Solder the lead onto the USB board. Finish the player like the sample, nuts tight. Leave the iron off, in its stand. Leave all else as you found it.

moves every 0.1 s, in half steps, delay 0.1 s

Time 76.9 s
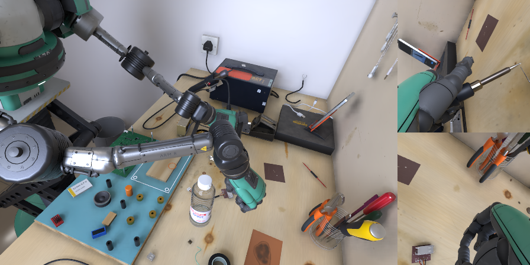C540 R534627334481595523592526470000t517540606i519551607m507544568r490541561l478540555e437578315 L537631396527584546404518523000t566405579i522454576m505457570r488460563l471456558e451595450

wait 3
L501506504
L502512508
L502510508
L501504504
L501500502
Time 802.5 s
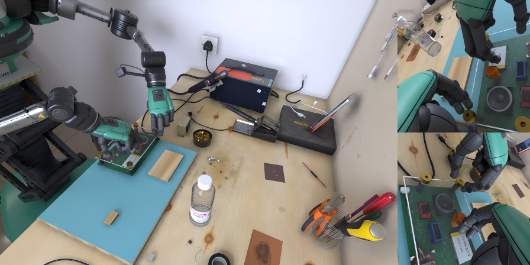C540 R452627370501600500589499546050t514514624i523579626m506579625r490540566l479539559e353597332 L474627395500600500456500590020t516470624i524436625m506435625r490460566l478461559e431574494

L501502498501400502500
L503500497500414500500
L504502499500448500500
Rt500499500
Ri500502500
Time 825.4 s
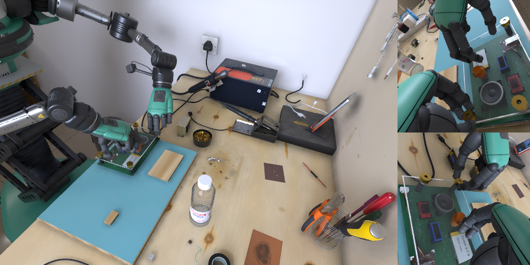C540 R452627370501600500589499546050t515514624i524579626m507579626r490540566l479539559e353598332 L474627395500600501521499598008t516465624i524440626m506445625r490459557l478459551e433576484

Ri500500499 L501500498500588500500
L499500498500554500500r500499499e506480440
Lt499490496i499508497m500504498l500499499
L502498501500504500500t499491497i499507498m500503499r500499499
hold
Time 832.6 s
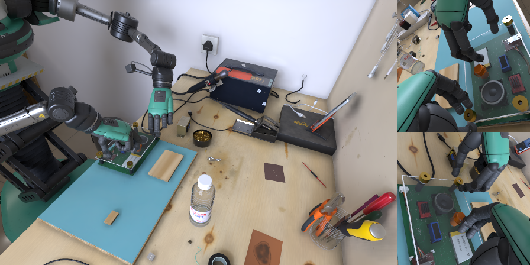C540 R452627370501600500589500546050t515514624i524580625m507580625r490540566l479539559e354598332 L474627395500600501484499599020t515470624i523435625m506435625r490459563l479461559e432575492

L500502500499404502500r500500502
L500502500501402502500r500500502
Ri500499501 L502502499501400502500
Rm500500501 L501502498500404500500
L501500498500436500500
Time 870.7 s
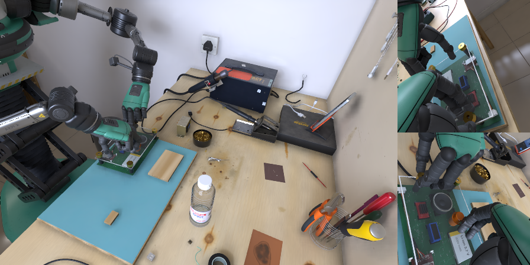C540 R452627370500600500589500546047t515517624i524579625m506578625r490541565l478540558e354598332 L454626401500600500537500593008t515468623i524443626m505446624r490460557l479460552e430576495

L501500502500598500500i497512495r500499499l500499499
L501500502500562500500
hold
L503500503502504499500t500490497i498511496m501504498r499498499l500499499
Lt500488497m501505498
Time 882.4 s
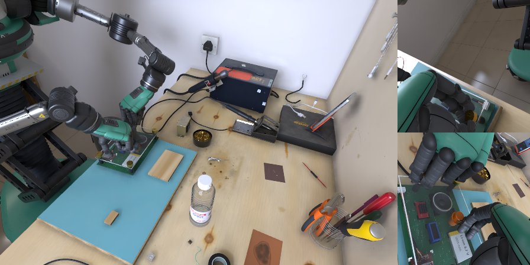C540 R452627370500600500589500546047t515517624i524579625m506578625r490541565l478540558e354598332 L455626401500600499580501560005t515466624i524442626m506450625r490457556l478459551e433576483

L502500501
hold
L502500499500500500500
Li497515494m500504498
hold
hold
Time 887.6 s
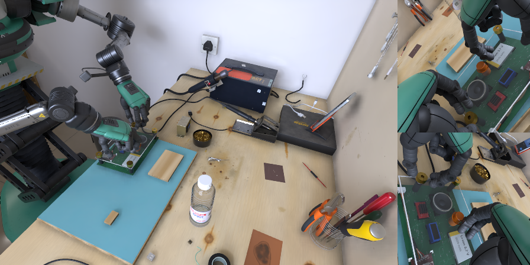C540 R452627370500600500589500546047t515517624i524579625m506578625r490541565l478540558e354598332 L455626401500600500421500562020t515471624i524436625m506436625r490460566l479460559e425582502

L498502499t500501500i500505500
Li500505500m500505500
Li500505500m500505500
Li500506500m500499500
Lt500495499i499502499m500502499
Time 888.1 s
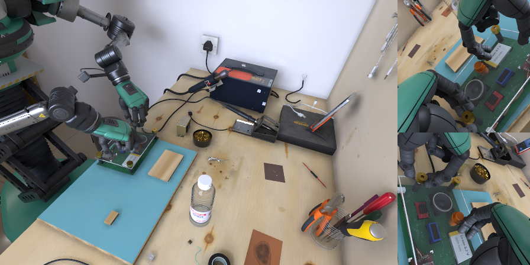C540 R452627370500600500589500546047t515517624i524579625m506578625r490541565l478540558e354598332 L454627401500600500421500562015t515472624i524442626m507442626r490460566l479460559e425582502

Lt501489498i498504498m499504498r500500498l500500498
Lt501484496i498506497m499508497r500500497
Lt501488497m499506497r500500497l501500497
L500500500500506500500t501488496i499509497m500507497r500500497
L500500500500540500500r500500497l501500498
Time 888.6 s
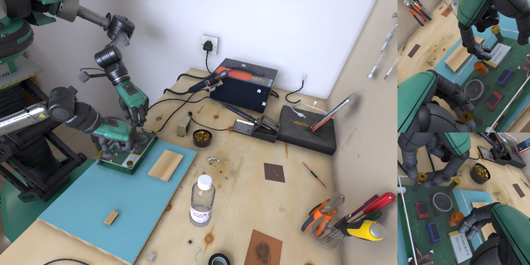C540 R452627370500600500589500546047t515517624i524579625m506578625r490541565l478540558e354598332 L454627401500600500421500562009t515467624i524443625m506443625r490460563l479460557e425582502

L500500500500578500500t501488496r500500497l500500498
L502500499500598500500t501487496i498509497m500508497r500500497l500500498
L502500499500602500500t501486496l500500498
L502498499500602500500r500499497l500499498
L502500499498604499500l500499498
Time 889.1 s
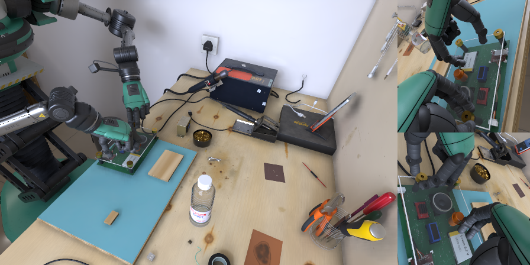C540 R452627370500600500589500546047t515517624i524579625m506578625r490541565l478540558e354598332 L454627401500600501480499598008t515466624i524443626m506442625r490460559l479460553e427576504

L502500499498604501500
L502500499500606500500
L501500498500606500500m499509496r499499499l500499499
L501500498500602500500
L501498498500568500500
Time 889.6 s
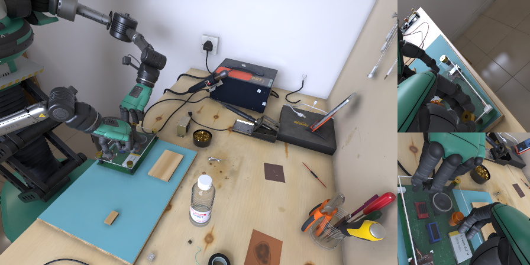C540 R452627370500600500589500546047t515517624i524579625m506578625r490541565l478540558e354598332 L454627401500600500565500576008t515466624i524443626m506443625r490459557l478459551e432577487

L501498498500530500500m500508496r500498499
L502500499
hold
Lt501488496i498507497m500505497
Lt500495499i499503499m500502499
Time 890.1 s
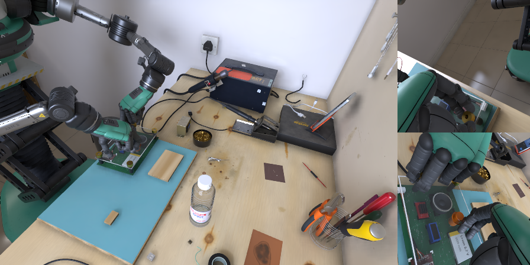C540 R452627370500600500589500546047t515517624i524579625m506578625r490541565l478540558e354598332 L454627401500600500580500560010t515468624i524443626m506442625r490457556l478458551e432577483

Lt500501500i500499500m499500500r500501500
Lt500501500i500499500m500499500
Lt500502500i500498500m500499500
Lt500502500i500498500m500498500
Lt500504500i500496500m500496500
Lt500502500
Lt501500500i500496500m500496500r500501502l500501501
Lt500499500r500501504l501503503
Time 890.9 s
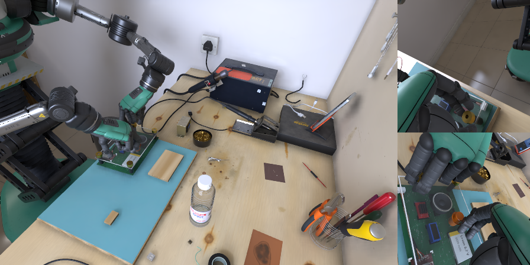C540 R452627370500600500589500546047t515517624i524579625m506578625r490541565l478540558e354598332 L454627401500600500580500560019t515471624i525437626m506437625r490458556l478459551e432577483

L502500499500496500500i499498500l501502505
L502500499500464500500r500501506l500501503
L502502499500424500500l500500502e487504572
L501502502500400500500r500500504l500499503
L501500502500396500500r500500502
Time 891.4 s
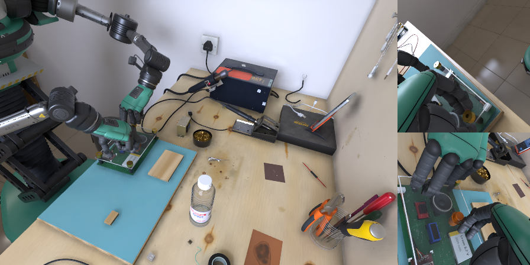C540 R452627370500600500589500546047t515517624i524579625m506578625r490541565l478540558e354598332 L454627401501600501548499588020t515471624i524435626m506436625r490460564l478461556e430577494

L500498500498398501500r500500502l500500503
L499500498498400501500
L499502498499400502500
L499500498499400502500
L499502498499398502500
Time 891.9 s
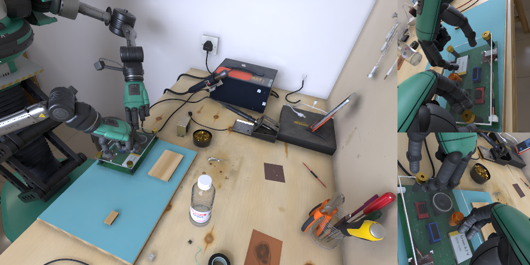C540 R452627370500600500589500546047t515517624i524579625m506578625r490541565l478540558e354598332 L454627401500600501462499593020t515471624i524435626m506436625r490460566l478461559e425577506

L501502498500398500500
L501500498500424500500
L504500499500462500500
L504500499
L502502499502498499500
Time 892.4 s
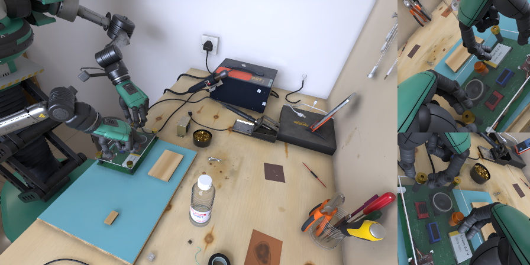C540 R452627370500600500589500546047t515517624i524579625m506578625r490541565l478540558e354598332 L454627401500600499421500561020t515471624i524435626m506436625r490460566l478461559e425582502

hold
hold
Lt500499500i500502500m501501500
Lt500495500i500506500m501505500
Li500506500
Lt500496500i500507500m500506500
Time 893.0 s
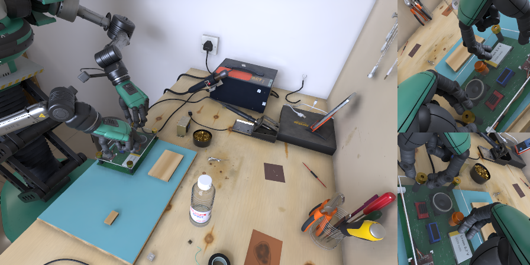C540 R452627370500600500589500546047t515517624i524579625m506578625r490541565l478540558e354598332 L454627401500600500421500561014t515468624i524439626m507439626r490460566l478461559e425582502

Lt500501500i500502499m500506500
Lm500506500
Lt501493498i499505498m499502498
Lt501486496i499508498m499504497r500500498l501500498
L500502500500502500500t502482495i498510498m499506496r500500497
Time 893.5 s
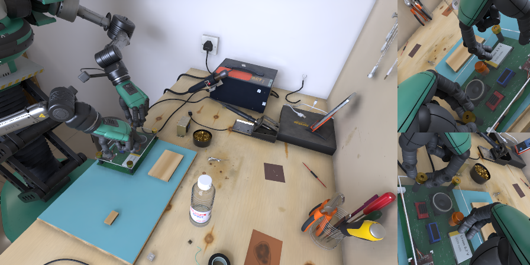C540 R452627370500600500589500546047t515517624i524579625m506578625r490541565l478540558e354598332 L454627401500600500421500561010t515468624i524441625m506443626r490460566l478461559e425582502

L500500500500530500500t501487497i499508498m500505498r500500497l501499497
L502500499500568500500r500500497
L502500499500594500500t501488496i498508497m500506497r500500497l500500498
L502500499500600500500t501487496r500500497l500500498
L502500499500600500500t502485494i497509496m499508496r500500497l500500498
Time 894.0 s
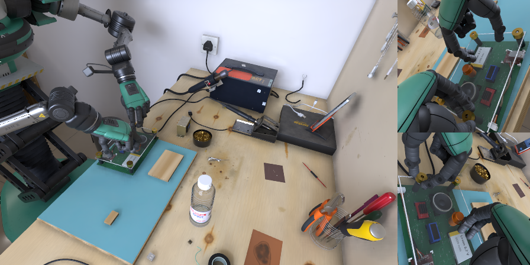C540 R452627370500600500589500546047t515517624i524579625m506578625r490541565l478540558e354598332 L454627401500600501458499591008t515465624i524442626m506443625r490460561l479460555e426577506

L501500498498600501500t501484494i498511496r500499497l500499498
L501500498498602501500l500499498
L501498498498604499500r500499498l500499498
L501498498499604498500l500499498e524496423
L501500498499606498500
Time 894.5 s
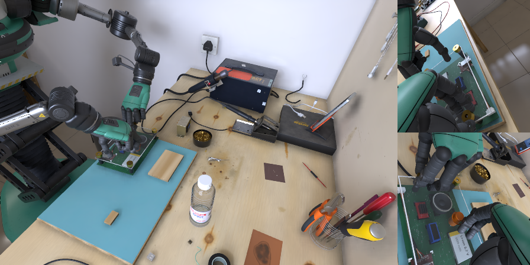C540 R452627370500600500589500546047t515517624i524579625m506578625r490541565l478540558e354598332 L454627401501600500544500590007t515465624i525443626m505443625r490459557l478459552e430577494

L501498498500584500500r499499499
L499498498500544500500
hold
Lr500498499
L501498498500500500500
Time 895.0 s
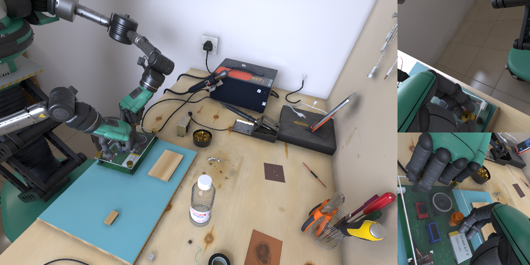C540 R452627370500600500589500546047t515517624i524579625m506578625r490541565l478540558e354597332 L454627401500600500580500560007t515465624i525443626m505443625r490458556l478458551e433576484

Lt500487496i497508497m501505498
Lt500489497i498507498m501504498
Lt500494498i499504499m500502499
Lt500499500i501500500m499500500
Lt500500499m499500500
Lt500501500i500499500m499499500
Lt500501499i500498499m500498499
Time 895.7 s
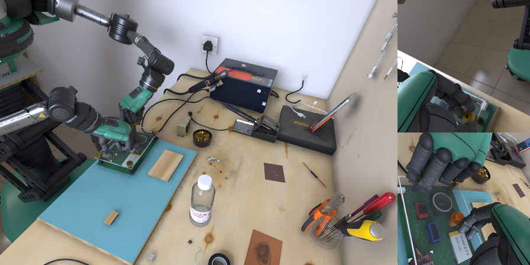C540 R452627370500600500589500546047t515517624i524579625m506578625r490541565l478540558e354597332 L454627401500600500580500560011t515468624i525441626m505442625r490457556l478458551e433576483

Lt500502500i500497500m500497500
L500502500t500504500i500493499m500495500r500500503l500501503
Li499495499m501495500r500502506
Lt500501500i499498500r500504505l501502506
Lr500502505l500501503
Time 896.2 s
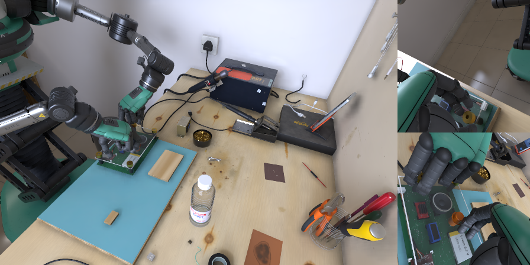C540 R452627370500600500589500546047t515517624i524579625m506578625r490541565l478540558e354597332 L454627401501600500580500560021t515472624i524435625m506436625r490459561l478460555e433576483

L502502499500478500500r500499503l500500503
L502502499500440500500r500499503l500500502
L502500501501408502500r500500502e484500583
L502498501501396502500
L500500500499396502500r500501501l501500501
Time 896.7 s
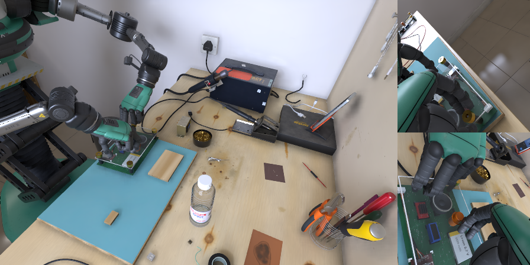C540 R452627370500600500589500546047t515517624i524579625m506578625r490541565l478540558e354598332 L454627401500600501537499593020t515471624i524436626m506436625r490459565l478460558e430576497

L499500498498400501500r500501501
L498502499498400501500r500500501e480506541
L499500498500398500500l500501501e481522522
L500502500501396502500
L501500498501394502500
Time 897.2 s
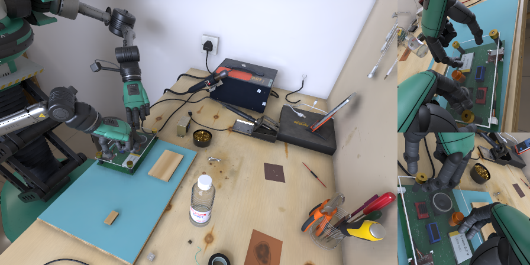C540 R452627370500600500589500546047t515517624i524579625m506578625r490541565l478540558e354598332 L454627401500600500452500588020t515471624i524436626m506436625r490460566l479461560e425579506

L503500497498412501500
L501500498500450500500
L502502499
L502502499502498499500
hold
